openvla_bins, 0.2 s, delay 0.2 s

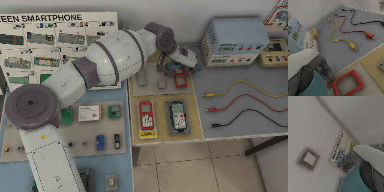R 403 -209 613, -47 -61 64, 87 -20 45, 119, tips 21 -14 152, 30 130 154, 6 130 155. L 149 -92 995, -7 42 90, -99 6 -10, 30, tips 24 -23 134, 24 -93 136, 9 -54 92. Camera 861, 6 -43 -90

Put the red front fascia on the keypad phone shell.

128 128 128 128 128 128 255 128 128 128 128 128 128 128 128 128 128 128 128 128 128 128 51 128 124 127 129 132 128 128 128 128
